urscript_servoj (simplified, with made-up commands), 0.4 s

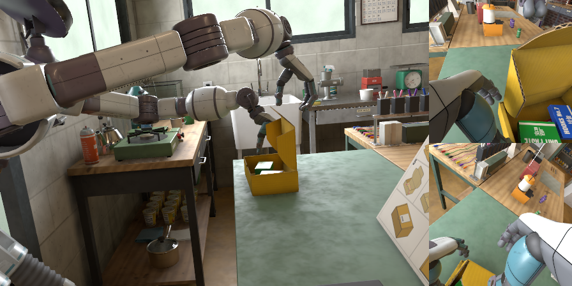R joints 131 2 -97 52 87 -82 61, 902 135 1086, -30 6 -95, 94 -17 -30, 64, tips 21 16 153, 30 100 154, 6 100 154. L joints 93 46 -63 78 89 -61 24, 859 222 892, -27 -47 -84, -96 19 21, 91, tips 22 -2 154, 30 -113 155, 5 -114 155. Torso joints 414. Base. Camera 388 -1119 1280, 17 96 -23, 98 -20 -9
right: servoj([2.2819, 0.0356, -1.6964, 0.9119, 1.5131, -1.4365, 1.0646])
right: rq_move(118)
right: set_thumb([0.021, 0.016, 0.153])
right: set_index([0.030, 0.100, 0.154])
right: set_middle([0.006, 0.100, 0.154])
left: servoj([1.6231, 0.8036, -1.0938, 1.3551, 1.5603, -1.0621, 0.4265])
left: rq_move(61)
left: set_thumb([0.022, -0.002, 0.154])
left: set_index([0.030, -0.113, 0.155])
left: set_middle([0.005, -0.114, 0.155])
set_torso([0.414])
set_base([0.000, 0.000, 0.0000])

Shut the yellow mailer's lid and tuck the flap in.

right: servoj([2.2617, 0.0947, -1.7096, 1.0973, 1.4849, -1.4205, 1.1961])
right: rq_move(117)
left: servoj([1.5949, 0.8136, -1.0997, 1.3868, 1.5166, -0.9929, 0.4479])
left: rq_move(92)
left: set_thumb([0.018, -0.020, 0.154])
set_base([0.000, 0.000, -0.0001])
